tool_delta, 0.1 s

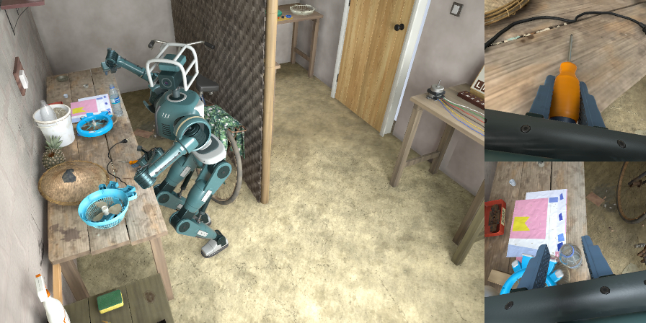R -859 1014 2239, -37 72 59, 84 -1 54, 45. L -629 1330 1683, -79 54 29, 35 0 94, 29. Base. Camera 1349, -1 62 79, 100 1 0

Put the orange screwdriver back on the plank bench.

L496500503500500500499 B500500500
